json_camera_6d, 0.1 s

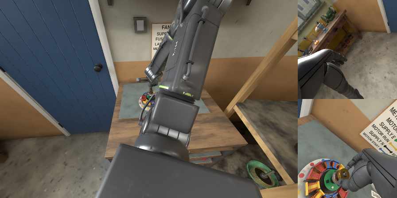R 14 -62 688, -1 73 68, 4 -68 73, 14, tips 13 21 104, 13 56 105, 5 38 52, -9 36 47, -18 35 42. L -506 397 70, 0 73 68, 97 18 -19, 81, tips 13 10 103, 18 -89 104, 3 -90 105, -11 -90 102, -24 -88 86. Base. Head -75 43. Camera 1405, 0 -73 -68
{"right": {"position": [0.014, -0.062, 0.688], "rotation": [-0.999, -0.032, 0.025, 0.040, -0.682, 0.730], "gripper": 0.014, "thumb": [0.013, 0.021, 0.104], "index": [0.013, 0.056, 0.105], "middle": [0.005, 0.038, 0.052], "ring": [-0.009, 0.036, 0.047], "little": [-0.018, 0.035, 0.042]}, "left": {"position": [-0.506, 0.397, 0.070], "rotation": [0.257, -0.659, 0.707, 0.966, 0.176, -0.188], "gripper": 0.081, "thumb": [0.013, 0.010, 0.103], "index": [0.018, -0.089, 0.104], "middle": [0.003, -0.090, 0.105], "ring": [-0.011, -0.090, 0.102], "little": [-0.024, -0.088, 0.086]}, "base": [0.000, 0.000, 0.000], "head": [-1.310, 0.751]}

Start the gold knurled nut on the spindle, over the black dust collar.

{"right": {"position": [0.015, -0.062, 0.687], "rotation": [-0.785, -0.421, 0.455, 0.620, -0.538, 0.572], "gripper": 0.000, "thumb": [0.014, 0.032, 0.101], "index": [0.014, 0.045, 0.103], "middle": [0.005, 0.038, 0.052], "ring": [-0.009, 0.035, 0.047], "little": [-0.018, 0.035, 0.042]}, "left": {"position": [-0.505, 0.398, 0.070], "rotation": [0.258, -0.660, 0.705, 0.966, 0.177, -0.188], "gripper": 0.081, "thumb": [0.013, 0.010, 0.103], "index": [0.018, -0.089, 0.104], "middle": [0.003, -0.090, 0.105], "ring": [-0.011, -0.090, 0.102], "little": [-0.024, -0.088, 0.086]}, "base": [0.000, 0.000, 0.000], "head": [-1.308, 0.751]}
